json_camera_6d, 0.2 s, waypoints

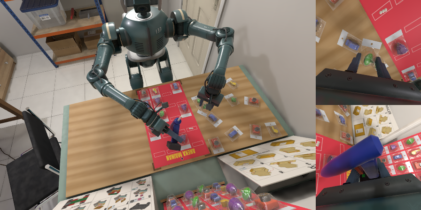R 89 145 686, 81 59 4, 9 -6 -99, 44. L 256 6 855, 4 50 86, -85 -44 30, 43. Base. Camera 1661, -5 -51 -86
{"right": {"position": [0.089, 0.145, 0.686], "rotation": [0.584, -0.805, 0.099, 0.089, -0.058, -0.994], "gripper": 0.044}, "left": {"position": [0.256, 0.006, 0.855], "rotation": [-0.532, 0.742, -0.407, -0.845, -0.443, 0.299], "gripper": 0.043}, "base": [0.000, 0.000, 0.000]}

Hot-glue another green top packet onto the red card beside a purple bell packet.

{"right": {"position": [0.089, 0.145, 0.686], "rotation": [0.583, -0.807, 0.094, 0.089, -0.052, -0.995], "gripper": 0.041}, "left": {"position": [0.179, 0.046, 0.835], "rotation": [0.142, 0.851, -0.506, -0.989, 0.145, -0.034], "gripper": 0.041}, "base": [0.000, 0.000, 0.000]}
